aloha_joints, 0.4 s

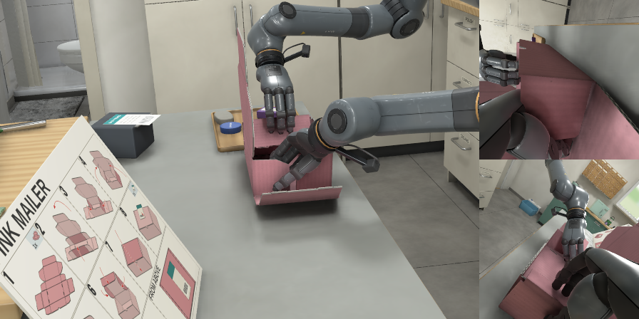R joints 9 32 -22 106 75 -78 -63, 454 -111 850, 0 17 -98, -4 98 17, 35, tips 17 19 123, 26 70 124, 6 72 124, -15 69 121. L joints 2 45 -50 111 21 -22 -47, 484 99 802, 69 0 -72, -1 100 0, 0, tips 15 -38 123, 24 -51 125, 6 -51 123, -13 -50 121. Torso joints 726. Base. Camera 555 1355 1321, 0 -94 -35, -100 3 -7
[0.035, 0.788, -0.865, 1.930, 0.369, -0.379, -0.821, 0.00, 0.015, -0.038, 0.123, 0.024, -0.051, 0.125, 0.006, -0.051, 0.123, -0.013, -0.050, 0.121, 0.156, 0.562, -0.380, 1.858, 1.310, -1.353, -1.101, 0.37, 0.017, 0.019, 0.123, 0.026, 0.070, 0.124, 0.006, 0.072, 0.124, -0.015, 0.069, 0.121, 0.726, 0.000, 0.000, 0.000]

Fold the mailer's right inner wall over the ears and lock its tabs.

[0.026, 0.773, -0.869, 1.898, 0.355, -0.363, -0.833, 0.00, 0.022, -0.070, 0.108, 0.022, -0.033, 0.116, 0.006, -0.044, 0.119, -0.013, -0.046, 0.119, 0.250, 0.556, -0.583, 1.879, 0.982, -1.410, -0.876, 0.24, 0.017, 0.028, 0.123, 0.025, 0.064, 0.124, 0.006, 0.068, 0.124, -0.014, 0.065, 0.121, 0.725, 0.000, 0.000, 0.000]
